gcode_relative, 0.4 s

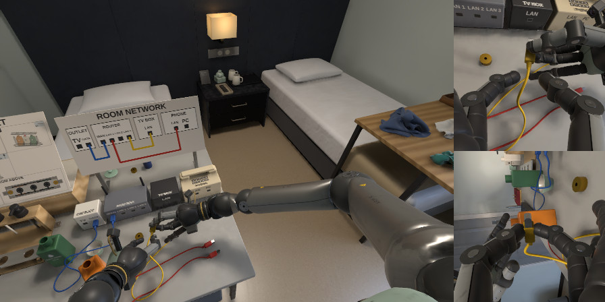R 530 76 901, 13 96 -23, 7 -24 -97, 7, tips 0 -13 144, 23 78 145, 0 11 145, -23 86 142. L 477 105 923, 73 -32 -61, -23 -95 21, 21, tips 0 20 145, 23 -100 132, 0 -19 147, -23 -100 132. Base. Camera 133 -27 1541, 70 -24 -68, -33 -95 0

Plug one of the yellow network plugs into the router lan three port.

T1 G91 G1 X0.0 Y0.0 Z0.0 A0.0 B0.0 C0.0 S0.0
T2 G91 G1 X5.5 Y-2.0 Z-2.7 A0.4 B-0.1 C0.0 S21.2
